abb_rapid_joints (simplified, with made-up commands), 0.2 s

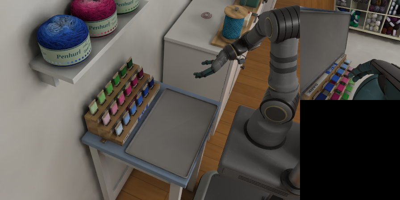R joints 6 13 -55 133 -109 -83 -31, 358 -145 161, 82 -2 -57, 2 100 0, 70, tips 12 -2 104, 18 81 106, 3 81 106. Torso joints 542. Base. Camera 184 726 922, 28 -61 -74, -91 -42 0
MoveAbsJ [5.6,12.5,-55.2,133.4,-108.9,-83.5,-30.6], v10, fine, tool0;
g_MoveTo 70.0;
Set_thumb [12.5,-1.8,104.5];
Set_index [18.1,80.8,105.8];
Set_middle [3.5,80.9,105.7];
Set_torso [541.9];
Set_base [0.0,0.0,0.0];

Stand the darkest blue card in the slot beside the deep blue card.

Stop;
